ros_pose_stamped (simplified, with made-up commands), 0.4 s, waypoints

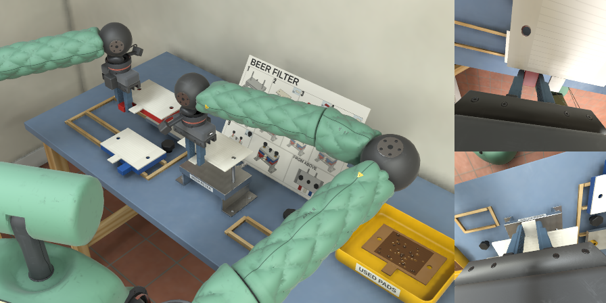R 639 -58 159, -1 1 -100, 42 91 0, 25. L 753 201 199, 0 0 -100, -42 -91 0, 25. Camera -460 -528 1145, 73 26 -63, 32 -95 -1
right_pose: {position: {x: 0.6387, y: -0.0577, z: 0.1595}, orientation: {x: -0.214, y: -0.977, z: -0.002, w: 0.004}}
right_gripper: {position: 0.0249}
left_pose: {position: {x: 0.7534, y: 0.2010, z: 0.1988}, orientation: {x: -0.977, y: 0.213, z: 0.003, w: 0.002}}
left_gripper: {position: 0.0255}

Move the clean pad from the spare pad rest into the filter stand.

right_pose: {position: {x: 0.6381, y: -0.0573, z: 0.1553}, orientation: {x: -0.213, y: -0.977, z: -0.002, w: 0.004}}
right_gripper: {position: 0.0139}
left_pose: {position: {x: 0.7533, y: 0.2010, z: 0.1995}, orientation: {x: -0.977, y: 0.214, z: 0.001, w: 0.000}}
left_gripper: {position: 0.0135}
